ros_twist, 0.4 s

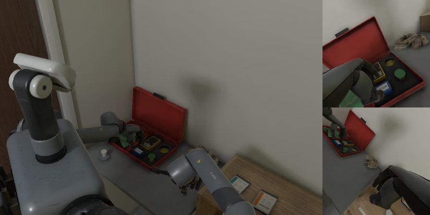R 449 38 995, 1 0 -100, 84 55 1, 20, tips 17 28 124, 25 66 125, 6 65 125, -14 65 121. L 451 466 875, 10 -13 -99, -94 -34 -5, 36, tips 17 -21 123, 26 -73 125, 6 -74 124, -15 -73 121. Base. Camera 5 -552 1855, 41 71 -57, 87 -50 0

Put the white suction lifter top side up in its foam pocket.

right_twist: {linear: {x: 0.000, y: 0.000, z: 0.000}, angular: {x: 0.00, y: 0.00, z: 0.00}}
right_gripper: {position: 0.021}
right_thumb: {thumb_x: 0.000, thumb_y: 0.000, thumb_z: 0.000}
right_index: {index_x: 0.000, index_y: 0.000, index_z: 0.000}
right_middle: {middle_x: 0.000, middle_y: 0.000, middle_z: 0.000}
right_ring: {ring_x: 0.000, ring_y: 0.000, ring_z: 0.000}
left_twist: {linear: {x: -0.101, y: 0.049, z: 0.034}, angular: {x: 0.11, y: 0.05, z: 0.28}}
left_gripper: {position: 0.052}
left_thumb: {thumb_x: 0.000, thumb_y: 0.015, thumb_z: 0.000}
left_index: {index_x: 0.003, index_y: -0.015, index_z: 0.001}
left_middle: {middle_x: 0.000, middle_y: -0.016, middle_z: 0.000}
left_ring: {ring_x: -0.003, ring_y: -0.016, ring_z: 0.000}
cmd_vel: {linear: {x: 0.000, y: 0.000}, angular: {z: 0.000}}
